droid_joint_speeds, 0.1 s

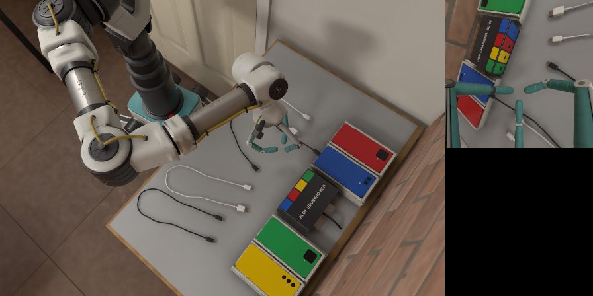R joints 99 38 -93 102 -116 84 83, 645 -127 40, 45 -14 -88, -84 26 -47, 24, tips 0 -18 167, 16 9 168, -16 9 167. Torso joints 263. Camera 718 -478 955, -24 28 -93, 85 52 -6

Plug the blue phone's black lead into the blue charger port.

[0.11, 0.26, -0.09, 0.43, 0.02, 0.19, 0.42, 0.86, 0.000, 0.000, 0.000, 0.000, 0.000, 0.000, 0.000, 0.000, 0.000, -0.013]
